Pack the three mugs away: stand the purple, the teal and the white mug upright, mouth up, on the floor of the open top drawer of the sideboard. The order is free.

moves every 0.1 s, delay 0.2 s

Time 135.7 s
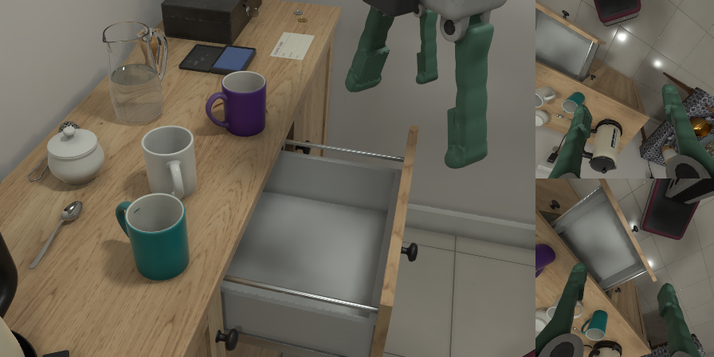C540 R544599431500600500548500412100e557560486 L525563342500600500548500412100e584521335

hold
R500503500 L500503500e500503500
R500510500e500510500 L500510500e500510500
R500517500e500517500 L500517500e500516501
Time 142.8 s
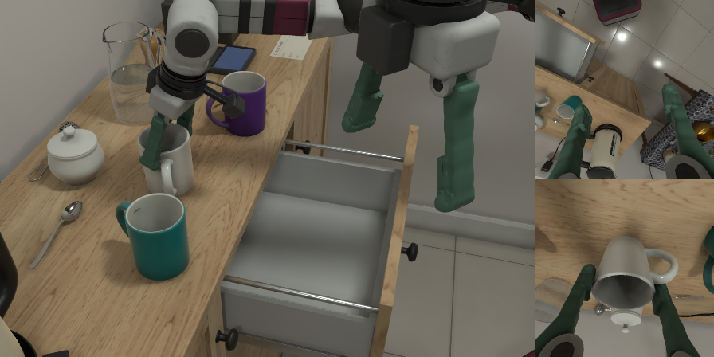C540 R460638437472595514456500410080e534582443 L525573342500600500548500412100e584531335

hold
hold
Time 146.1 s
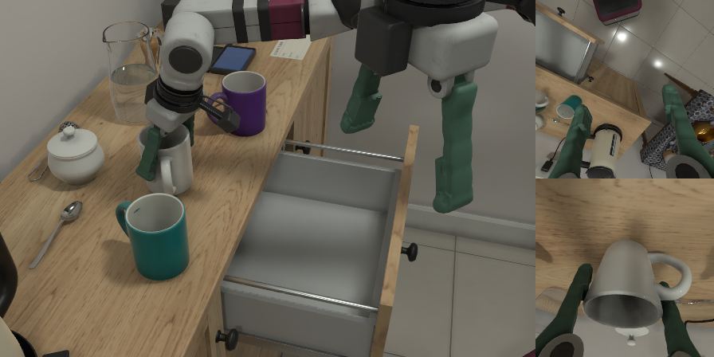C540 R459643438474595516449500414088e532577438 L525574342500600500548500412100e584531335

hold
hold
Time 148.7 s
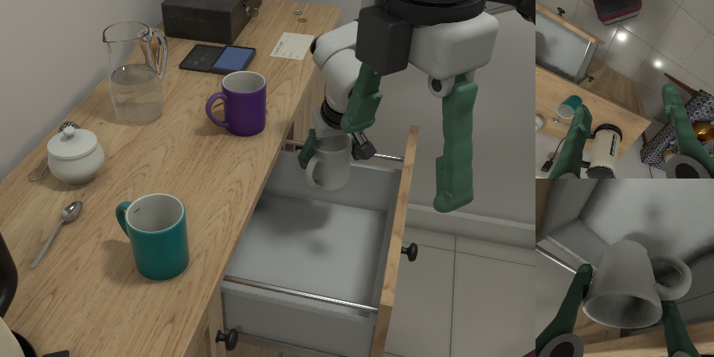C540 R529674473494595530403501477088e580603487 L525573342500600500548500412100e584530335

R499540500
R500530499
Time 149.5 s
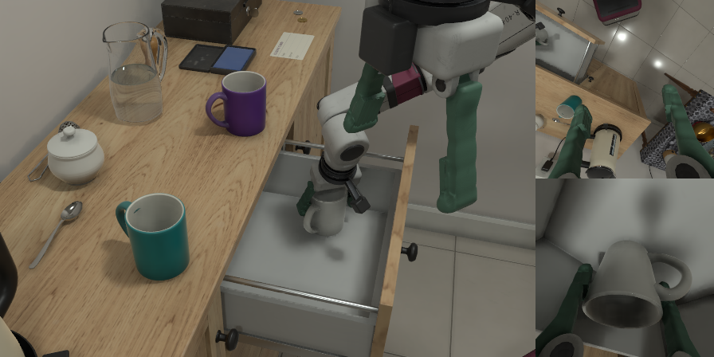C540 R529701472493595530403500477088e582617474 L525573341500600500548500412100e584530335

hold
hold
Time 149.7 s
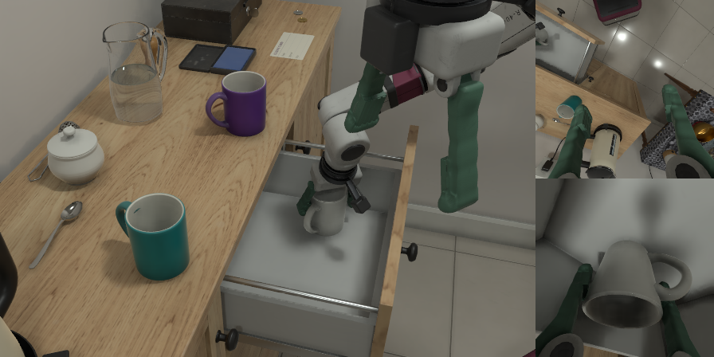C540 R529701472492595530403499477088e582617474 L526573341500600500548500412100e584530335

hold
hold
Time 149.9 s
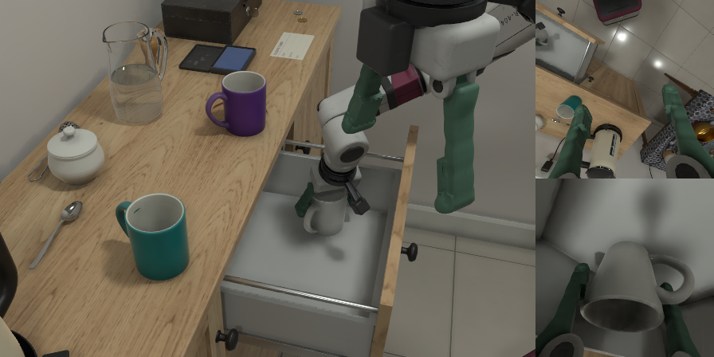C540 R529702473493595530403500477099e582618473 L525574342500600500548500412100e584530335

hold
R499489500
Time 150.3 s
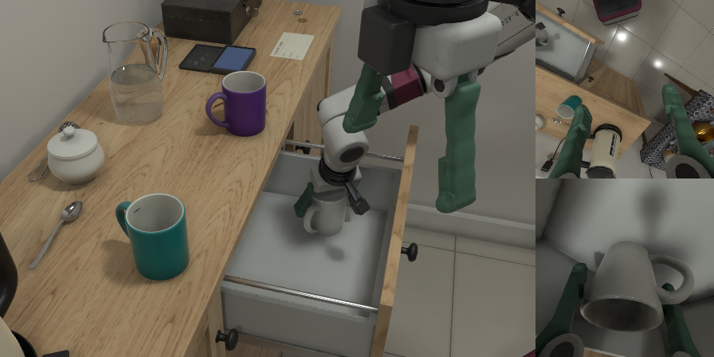C540 R529702473493595530403500477100e581618473 L525573342500600500548500412100e584530335

R500453500
R500448500
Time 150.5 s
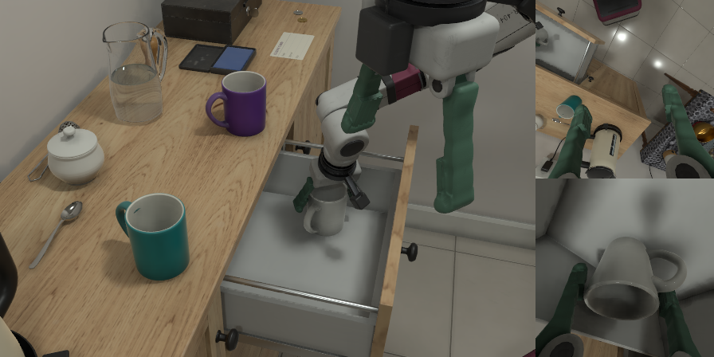C540 R529697473492595530403500477100e582616476 L525573342500600500548500412100e584530335

R500446500
R500446500499504499500
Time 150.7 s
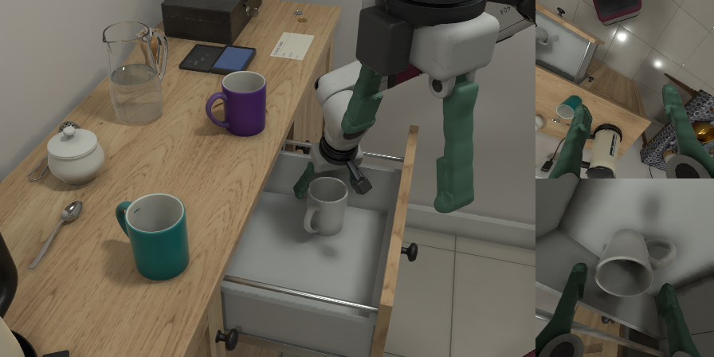C540 R529690472492595530403499476100e582611481 L525573342500600500548500412100e584530335

R500446501497508498500
R497446501495511498500
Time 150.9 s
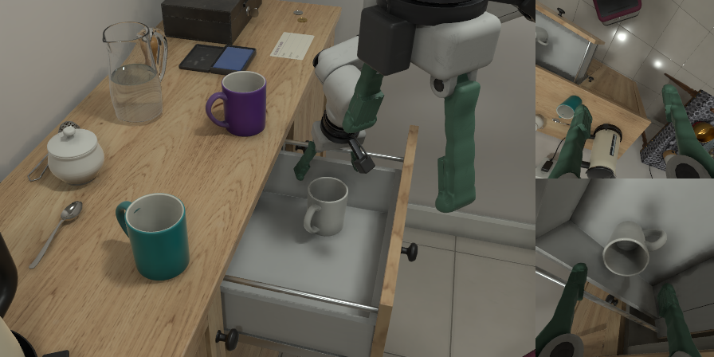C540 R529675472492595530403499476100e581604487 L525573342500600500548500412100e584530335

R495446501493514498500
R490447501492516499500
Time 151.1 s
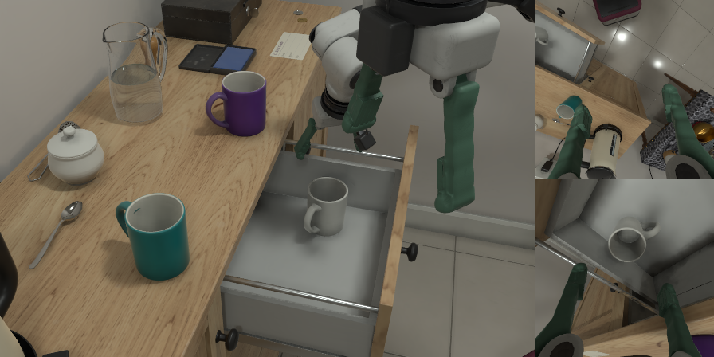C540 R529666472493596529402499480100e578594492 L525573342500600500548500412100e584530335

R483450502492518500500
R473456504492518500500
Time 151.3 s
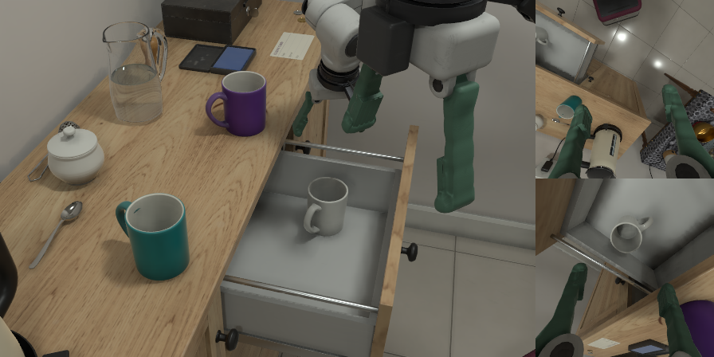C540 R527651473498597524400500492100e574582495 L525573342500600500548500412100e584530335

R464463506492517501500
R456471508493517502500
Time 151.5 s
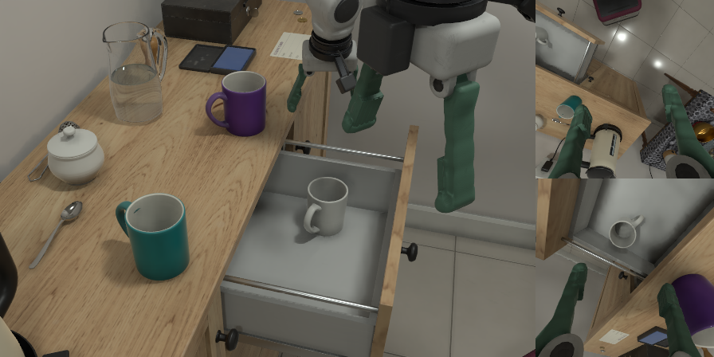C540 R524640473501598518400500505100e571571495 L525573342500600500548500412100e584530335

R452479510493517502500
R451488509494515502500
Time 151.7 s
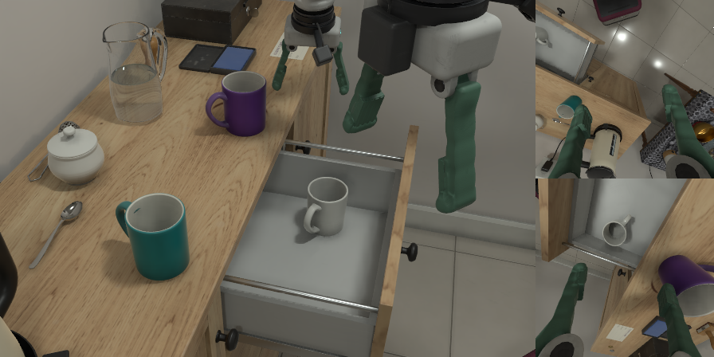C540 R517632475502599512402500518100e568568494 L525573342500600500548500412100e584530335

R454495508495513502500
R464499505497509502500
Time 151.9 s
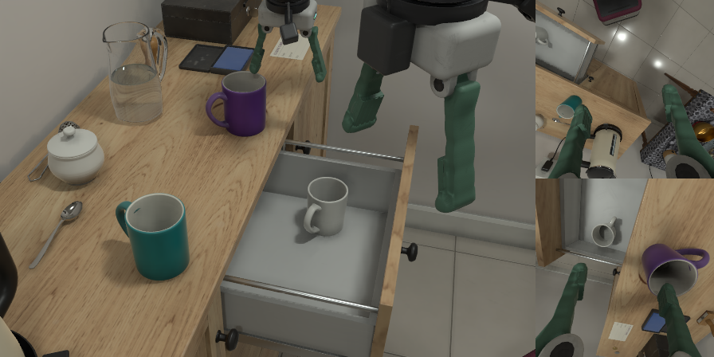C540 R506627477502600506405500530100e562572490 L525573342500600500548500412100e584530335

R476500503499506502500
R488500502500503502500
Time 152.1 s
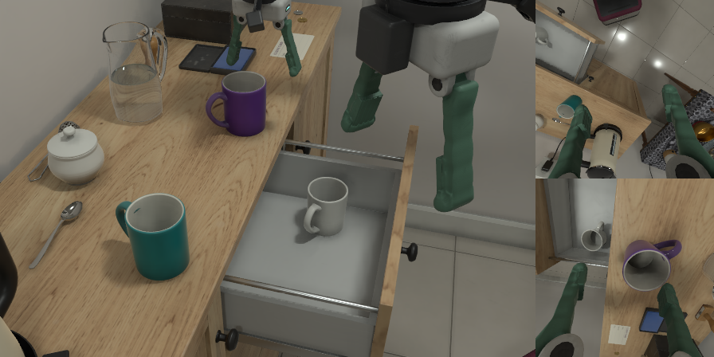C540 R498626479502600503407501537100e554575483 L525573342500600500548500412100e584530335

hold
hold
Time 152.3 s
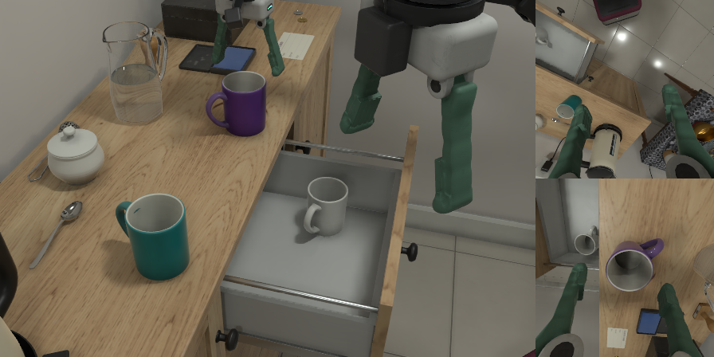C540 R490626480501600500410501544100e549575478 L525574341500600500548500412100e584530335

hold
R500508500
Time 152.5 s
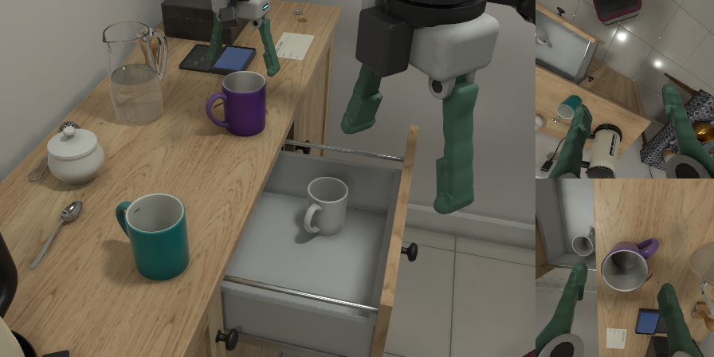C540 R490626480500600500410500544100e549575477 L525573341500600500548500412100e584530335

R500517500
R500525500
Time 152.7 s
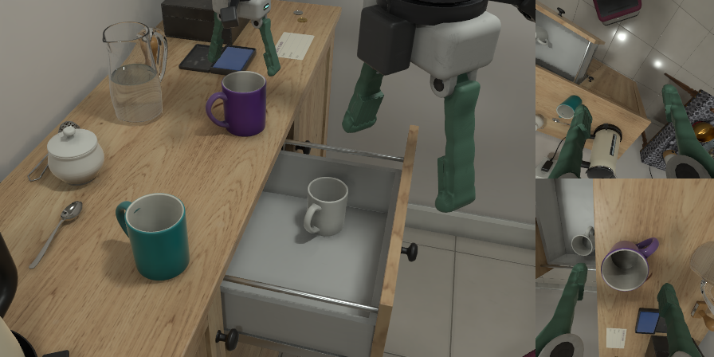C540 R490626480500600500410500544100e549575477 L525573342500600500548500412100e584530335

R499529500
R499529499
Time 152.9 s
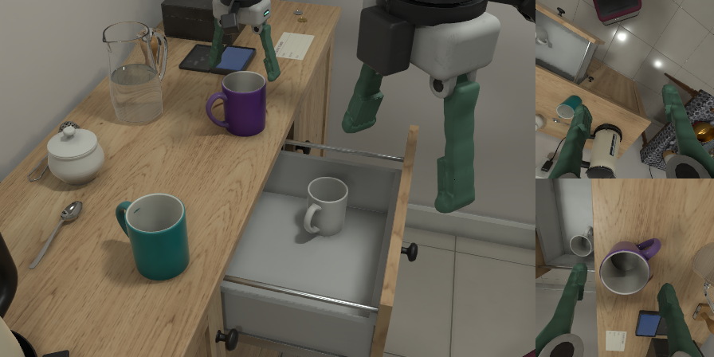C540 R490630480500600500410500544100e549577477 L525573342500600500548500412100e584530335

R500525500
R500518500
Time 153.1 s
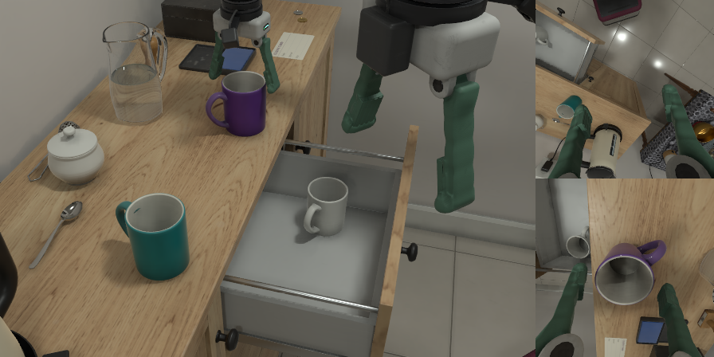C540 R489636480500600500410500544100e549580476 L525573342500600500548500412100e584530335

R500512500500500500470
R500506500
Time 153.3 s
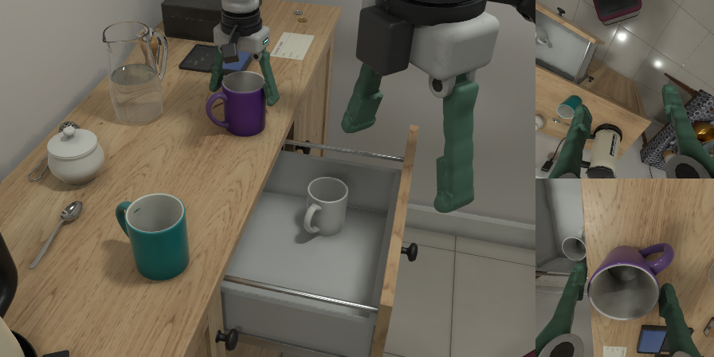C540 R489642480500600500410500544100e549582474 L525573342500600500548500412100e584530335

R500503500
hold
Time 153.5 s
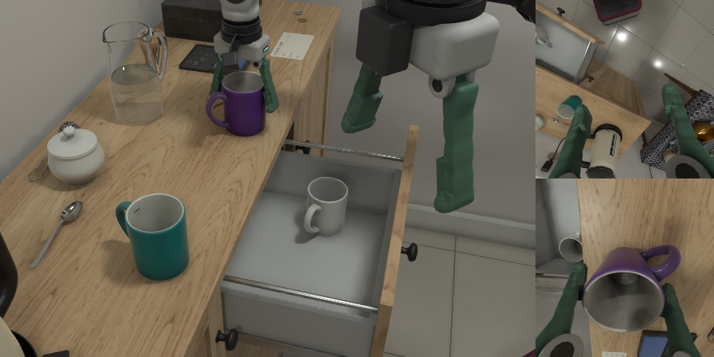C540 R489645480500600500410500544100e548583473 L525573342500600500548500412100e584530335

hold
hold
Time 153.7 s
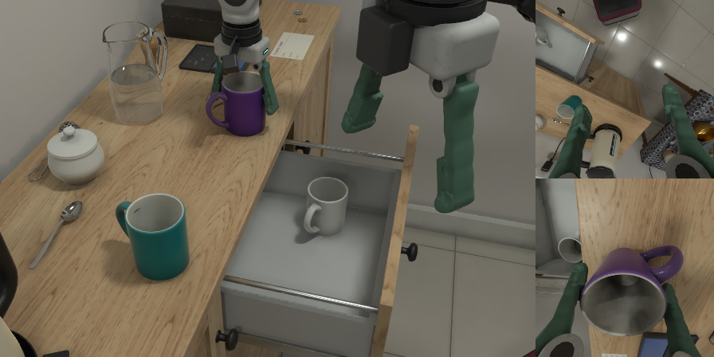C540 R489646480500600500410500544096e548583473 L525573342500600500548500412100e584530335

hold
hold
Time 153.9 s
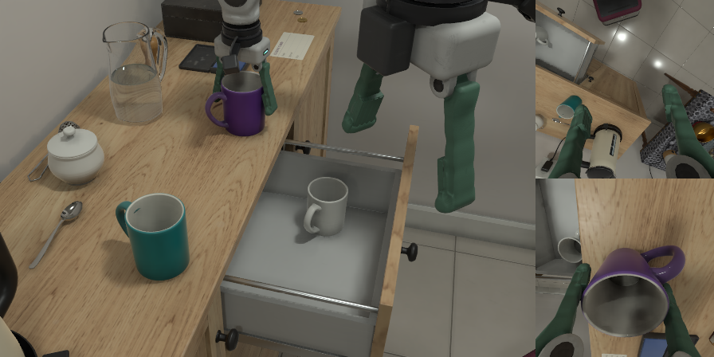C540 R489646480500600500410500544091e548583473 L525573342500600500548500412100e584530335

R500498499 L500500500
R500493499
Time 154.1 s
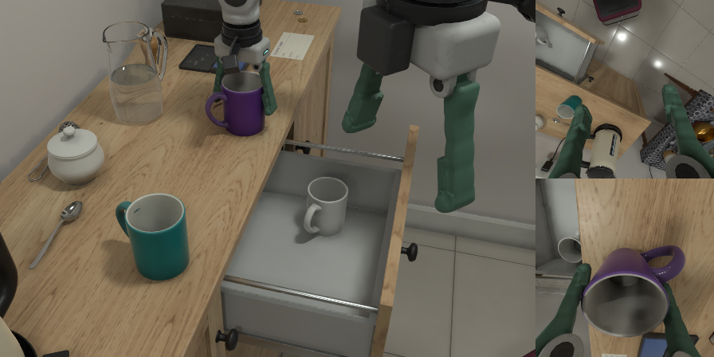C540 R489646480500600500410500544091e548583473 L525573342500600500548500412100e584530335

R500486500
R501481500
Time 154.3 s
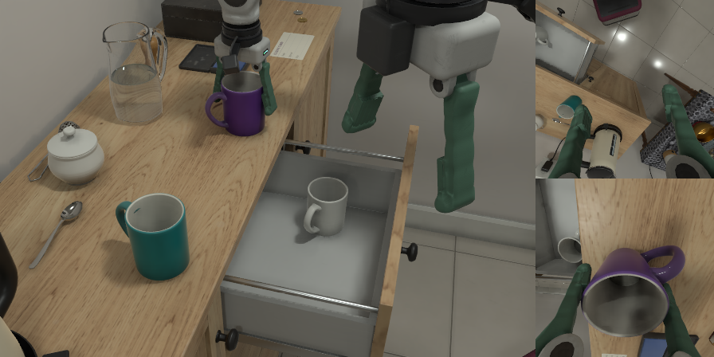C540 R489646480500600500410500544090e548583473 L525573342500600500548500412100e584530335

R501480500
R501487500
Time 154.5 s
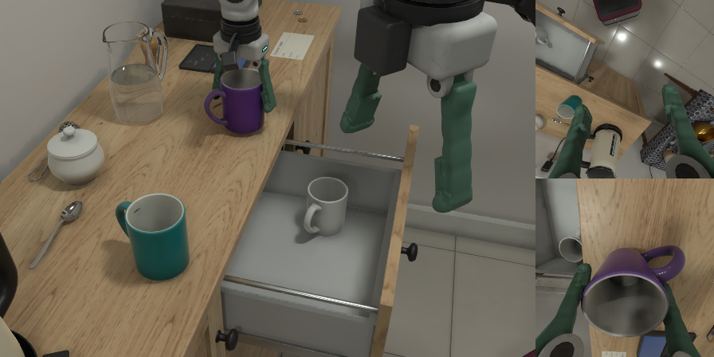C540 R489643480500600500410500544090e548582474 L525573342500600500548500412100e584530335

R501495499
hold
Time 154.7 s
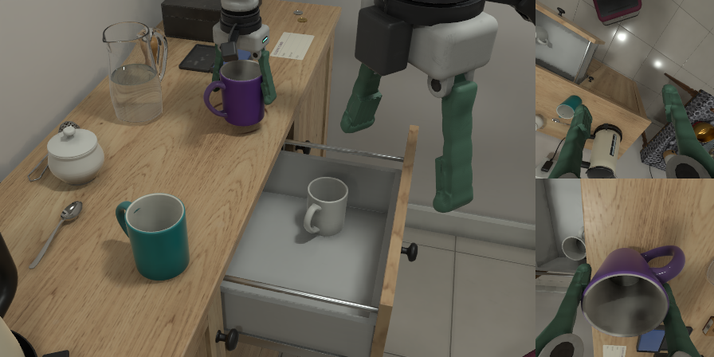C540 R489639480500600500410500544090e549581475 L525573342500600500548500412100e584530335

hold
R507498492500501500500
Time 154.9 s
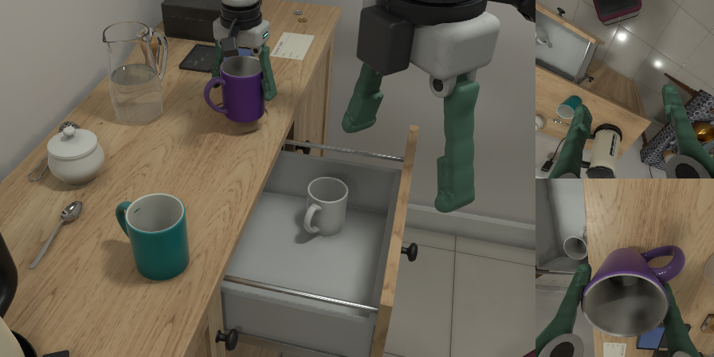C540 R489638480500600500410500544090e549580475 L525573342500600500548500412100e584530335

R515497482
R524497473500502500500
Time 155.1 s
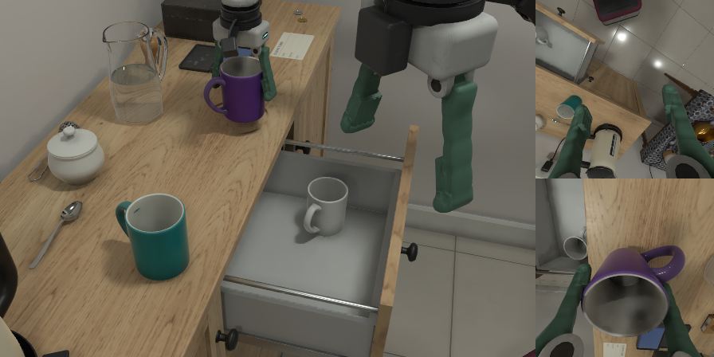C540 R489638480500600500410500544090e549580475 L525573342500600500548500412100e584530335

R530496465499504500500
R534497460499504500500
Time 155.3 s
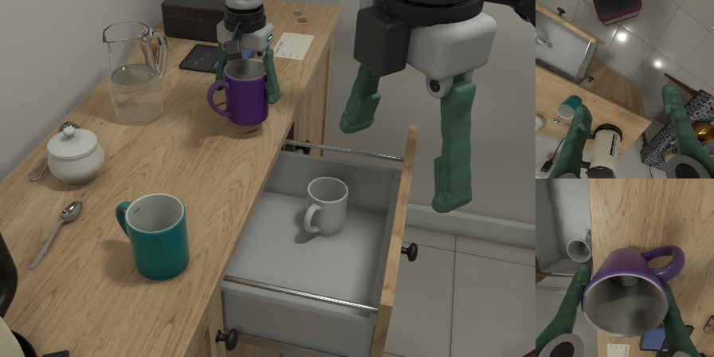C540 R492638476500600501411500545090e552582478 L525574342500600500548500412100e584530335

R536497459499504499500
R536497458499505499500
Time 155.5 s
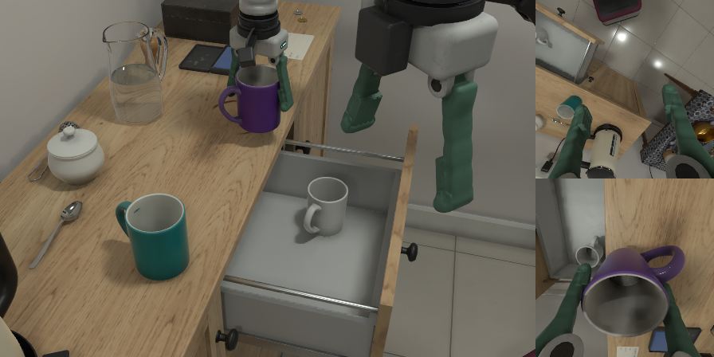C540 R498638469499600501412499548090e556583482 L525573342500600500548500412100e584530335

R535499458499505499500
R534508460499504499500
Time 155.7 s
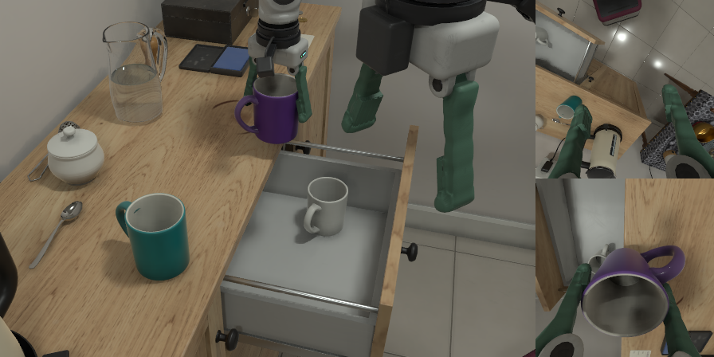C540 R504637462499600501413499549090e560584485 L525573342500600500548500412100e584530335

R531519464499504499500
R523532473499504499500
